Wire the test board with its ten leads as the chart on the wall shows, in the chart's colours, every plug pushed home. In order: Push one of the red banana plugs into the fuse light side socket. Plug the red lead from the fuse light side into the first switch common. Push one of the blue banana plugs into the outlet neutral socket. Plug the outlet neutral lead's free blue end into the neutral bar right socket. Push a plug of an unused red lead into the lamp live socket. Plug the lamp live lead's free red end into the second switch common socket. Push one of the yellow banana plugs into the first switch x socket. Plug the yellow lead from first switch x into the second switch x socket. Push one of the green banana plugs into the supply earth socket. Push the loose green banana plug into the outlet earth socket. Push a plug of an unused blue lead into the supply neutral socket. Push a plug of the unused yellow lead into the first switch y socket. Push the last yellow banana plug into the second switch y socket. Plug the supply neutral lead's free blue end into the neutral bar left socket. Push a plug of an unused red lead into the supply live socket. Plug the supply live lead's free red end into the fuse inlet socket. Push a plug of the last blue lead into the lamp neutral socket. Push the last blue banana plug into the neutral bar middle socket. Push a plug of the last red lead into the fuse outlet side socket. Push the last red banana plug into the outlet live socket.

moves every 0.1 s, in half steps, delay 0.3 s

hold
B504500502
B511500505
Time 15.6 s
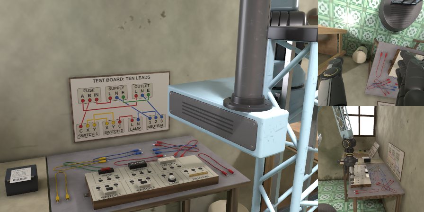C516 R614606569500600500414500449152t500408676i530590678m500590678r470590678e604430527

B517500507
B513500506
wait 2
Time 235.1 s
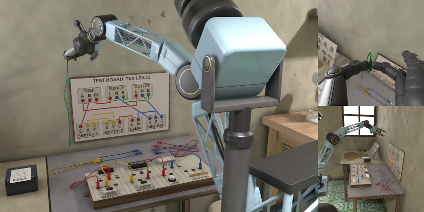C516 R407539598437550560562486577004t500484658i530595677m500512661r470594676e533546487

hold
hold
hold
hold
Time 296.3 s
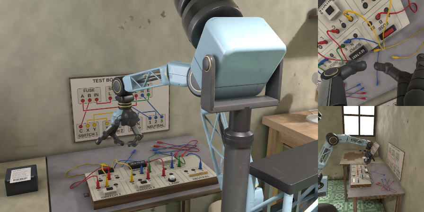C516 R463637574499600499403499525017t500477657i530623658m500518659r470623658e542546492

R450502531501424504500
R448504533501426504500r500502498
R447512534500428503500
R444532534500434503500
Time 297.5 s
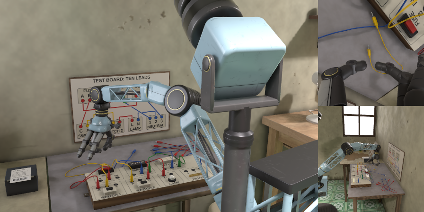C516 R434653593497600493452493412020t500477658i530625657m500520660r470625657e525574525

hold
hold
hold
hold
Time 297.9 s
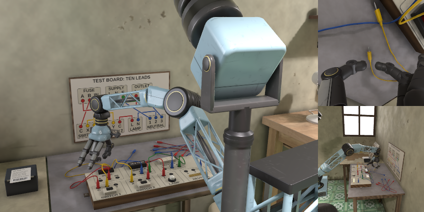C516 R433663593497600494453493412020t500477658i530625657m500520660r470625657e525576527

R500514500
R500530503
R500538503
R501534501
R500524500
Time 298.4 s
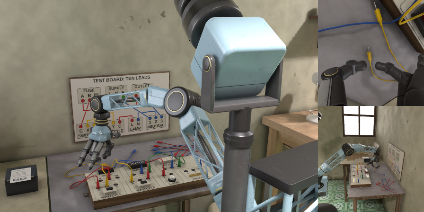C516 R433663593497600494453493412020t500477658i530625657m500520660r470625657e525576527

R500518500
hold
hold
hold
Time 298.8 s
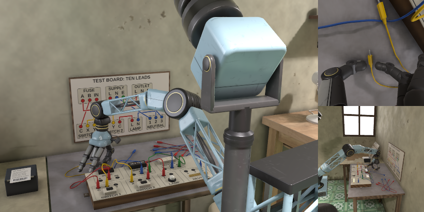C516 R433670593497600494453493412020t500477658i530625657m500520660r470625657e525578528

R500500497
hold
R500500497
Rt500502500m500498500
Rt500505500m500495500
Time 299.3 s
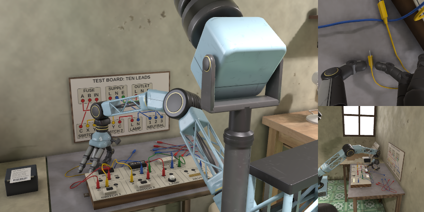C516 R433671593497600494453493412020t500477658i530625657m500520660r470625657e525578528

hold
Rt500504500m500495500
Rt500503500m500495500
Rt500503500m500495500
Rt500501500m500499500
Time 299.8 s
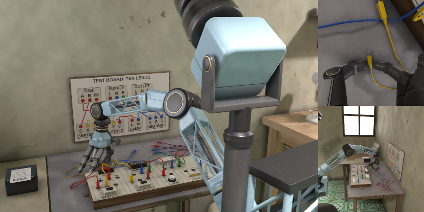C516 R433671593497600494453493412012t500481658i530625657m500516660r470625657e525578528

Rt500500499i500498502m500498498r500498502
Rt500501498i500493506m500496497r500493506
Ri500493506
Rt500503499i500492506m500495498r500492506
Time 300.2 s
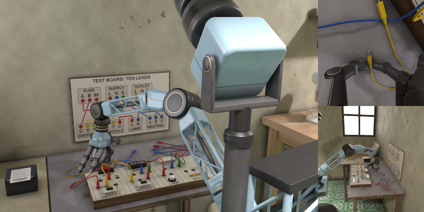C516 R433671593497600494453493412007t500483658i530625657m500513661r470625657e525578528

R500500500i500492506r500492506
Ri500492506r500492506
Ri500492505r500492505
Rt500504498i500493504m500493497r500494504
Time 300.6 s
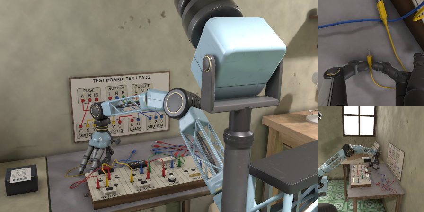C516 R433671593497600494453493412006t500483657i530616664m500512659r470616664e525578528

R500498500t500503499i500497501m500495498r500497502
R500496500i500503498r500499500
R500490500t500503499m500495498r500501499
R500480500501500499500t500504498m500494497
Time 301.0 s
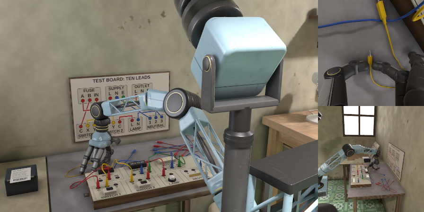C516 R433671593497600494453493412004t500483657i530607670m500511659r470610668e525578528

R497466500504500499500
R493450501506500497500t500505498i500499500m500492496r500499501
R489436503509500497500
R486424502511500500500t500506497i500498502m500491495r500497502
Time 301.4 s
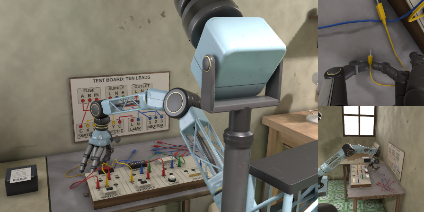C516 R433667593497600495453494412004t500483657i530610668m500511660r470610668e525577527

R486412502517500506500i500497502m500490495r500496502
R487402504518500513500t500507497i500496503m500489494r500496502
R489396503519500517500t500507496i500496502m500488493r500496502
R489396503518500519500t500508496i500496502m500487493r500497502
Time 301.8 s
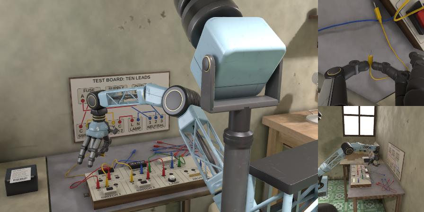C516 R431655593497600501453499412004t500484657i530609669m500511660r470608669e523574524

R489394503518500519500i500496502m500486492r500496502
R490396504519498520500
R491396503519498520500t500509495i500496502m500485491r500496502
R492394500521500522500t500510495i500496502m500484491r500496502
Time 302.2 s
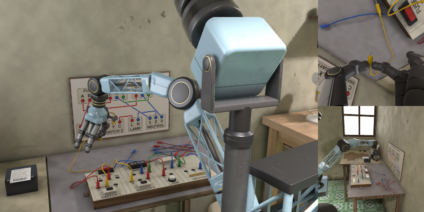C516 R428632594485598515453506412004t500484658i530603672m500511660r470603672e530562513

R491394503521500522500t500511494i500495502m500484490r500496502e539464460
R494394503521500522500i500496502r500496502
R494394503521498522500
R494396500521498522500
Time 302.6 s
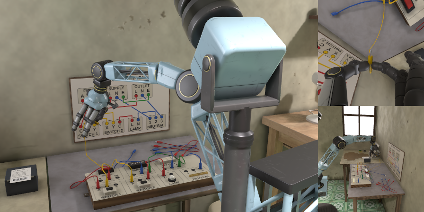C516 R426613595473592527452511413004t500484658i530599674m500511660r470599674e535556507

R494396500519498520500
R496398501519500517500
R497398503518500516500
R499402499517502515500
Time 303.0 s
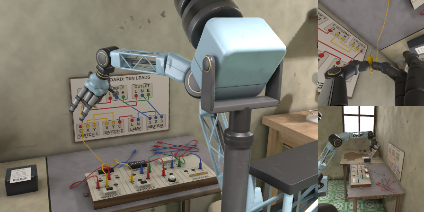C516 R424592596460583539451516414003t500484658i530596676m500511660r470596676e541550499

R500404500514502515500
R500404500515502513500t500510494i500499501m500483490r500498501
R501404501514502512500
R500404500514502512500
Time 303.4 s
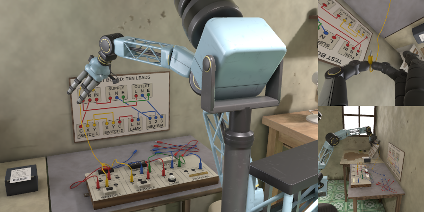C516 R423572596452573548448521417003t500484658i530596676m500511660r470596676e544546493

R499406499514502512500
R500414500514502512500
R501426499512500510500
R501452501508500506500
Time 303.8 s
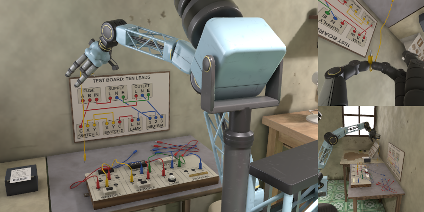C516 R423553596447565555446524420003t500484658i530595676m500511660r470595676e545544489

R501476501
R499494501501500501500
hold
hold
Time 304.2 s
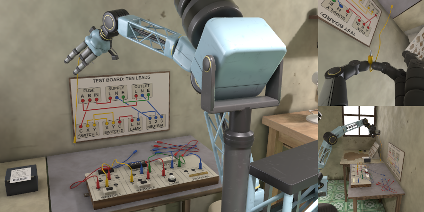C516 R423540596444558560444527422003t500484658i530595677m500511660r470594676e545544487

R501498499
hold
hold
hold
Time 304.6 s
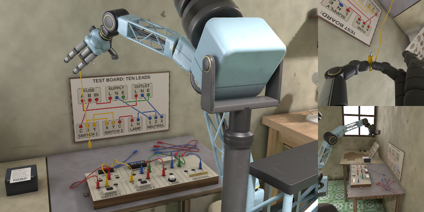C516 R423540596444557560444527422003t500484658i530595677m500511660r470594676e545544487

hold
R500500500
hold
hold
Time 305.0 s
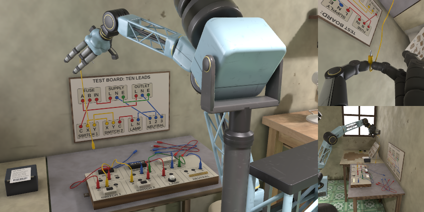C516 R423539596444557560444527422003t500484658i530595677m500511660r470594676e545544487

hold
hold
hold
hold
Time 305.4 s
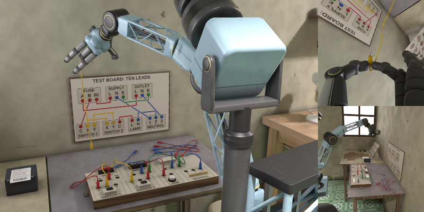C516 R423540596444557560444527422003t500484658i530595677m500511660r470594676e545544487

hold
R523500503499502499500
R547502505496506496500
R575502509493508493500
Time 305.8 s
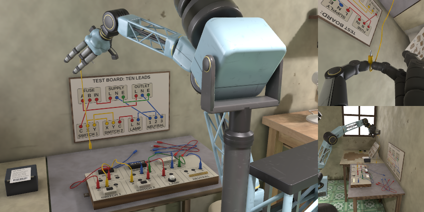C516 R423540596444557560444527422003t500484658i530595677m500511660r470594676e545544487

R586504512492510491500
R594506515490510490500t500509495m500484490
R597504515490510490500
R597506515490510490500
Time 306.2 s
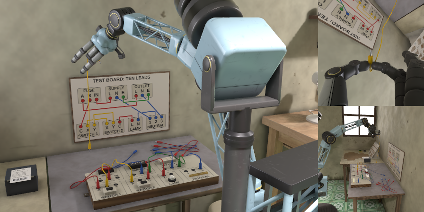C516 R433540597448561560442526423003t500484658i530595677m500511660r470594676e548542485

R597506515490512490500
R596504514490512490500
R593504514490512490500
R593506514490510490500
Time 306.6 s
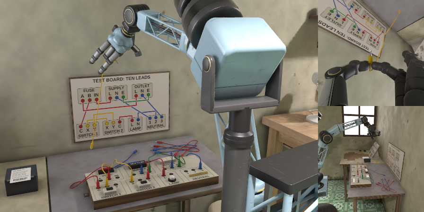C516 R453541600456567560438526426003t500484658i530595677m500511660r470594676e554540480

R587510511488510490500
R562518499485510490500
R530530485483510491500
R496542473479508492500
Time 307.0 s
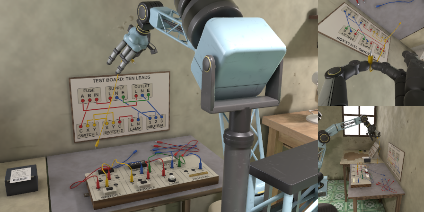C516 R474543603466574558434525429003t500484658i530595677m500511660r470594676e559538477

R477550464478506494500
R464554459475506494500
R463556455475506494500
R463560458475506494500
